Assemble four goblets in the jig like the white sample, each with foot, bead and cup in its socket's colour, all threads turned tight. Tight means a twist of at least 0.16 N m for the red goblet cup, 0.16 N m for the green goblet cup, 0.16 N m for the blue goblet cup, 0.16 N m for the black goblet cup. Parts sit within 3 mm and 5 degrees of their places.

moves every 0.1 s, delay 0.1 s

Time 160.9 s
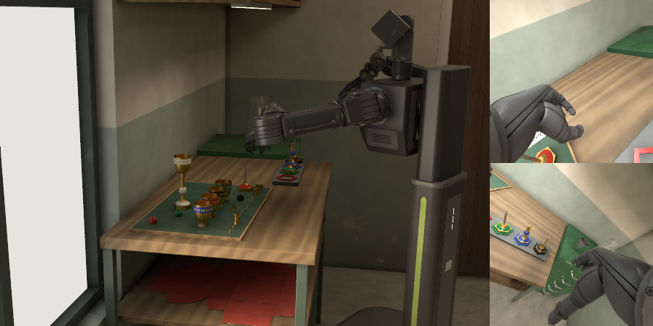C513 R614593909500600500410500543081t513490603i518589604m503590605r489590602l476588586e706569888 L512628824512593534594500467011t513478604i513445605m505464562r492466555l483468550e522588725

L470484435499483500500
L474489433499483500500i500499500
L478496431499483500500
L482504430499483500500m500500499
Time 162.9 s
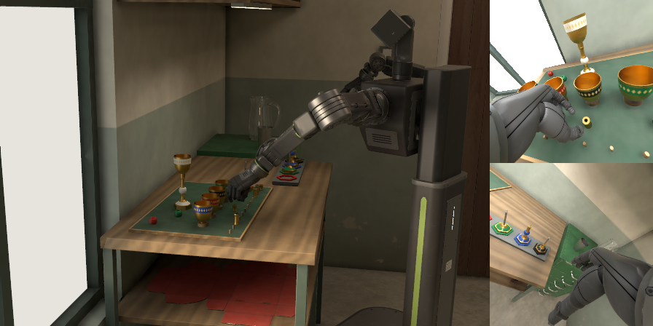C513 R614593909500600500410500543081t513490603i518589604m503590605r489590602l476588586e706569888 L497646735488594532594500535014t512480605i513443605m505463562r492466556l482467550e560565676

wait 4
L501499501
hold
hold
hold
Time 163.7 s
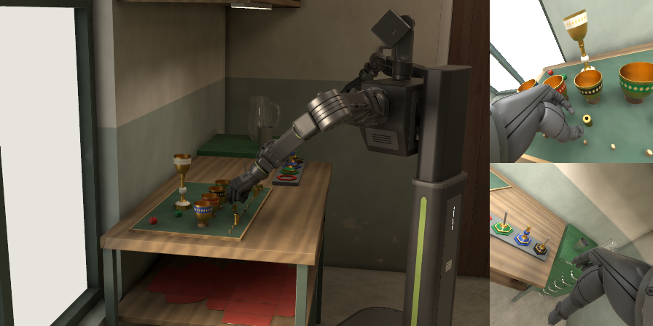C513 R614593909500600500410500543081t513490603i518589604m503590605r489590602l476588586e706569888 L497648734488594532594500535014t512480605i513443605m505463562r492466556l482467550e560565676

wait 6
L498505506
L496511511
L495515513
L496516510t500497499i499502500
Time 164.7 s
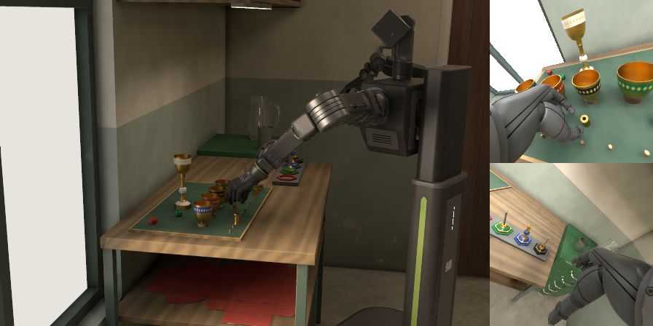C513 R614593909500600500410500543081t513490603i518589604m503590605r489590602l476588586e706569888 L497649736488594532594500535014t512480605i513443605m505463562r492466556l482467550e558566677

L498513505t501495499i500502500
L500509502t501491498i501507499m500500498r500500498l500499498
Lt500499500i500501500m500500501r499500500l501500500
L501502500t500497499i500505499m500500499r500500499l500500499
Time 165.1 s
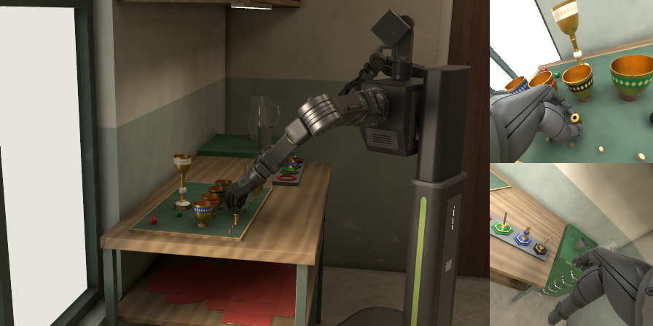C513 R614593909500600500410500543081t513490603i518589604m503590605r489590602l476588586e706569888 L496654738488594532594500535008t513475604i513445605m505464561r492466555l482467550e554569679

Lt499504501i499497501m500500501r500500501l500500501
Lt500501501i500500501
Lt500498501i500498500
hold
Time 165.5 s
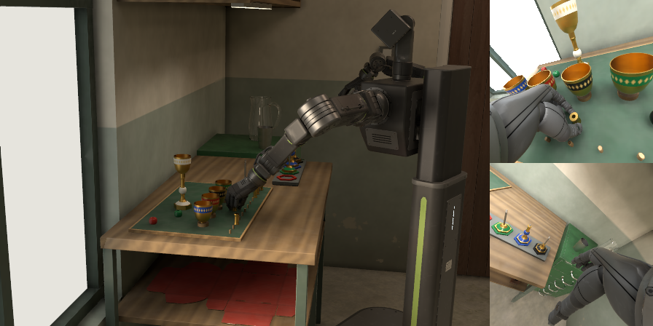C513 R614593909500600500410500543081t513490603i518589604m503590605r489590602l476588586e706569888 L496654738488594532594500535009t513475604i513445606m505464562r492466555l482467550e553570679

Lt500495500
Lt500495500
Lt500495500i500499500
Lt500499499i500501500
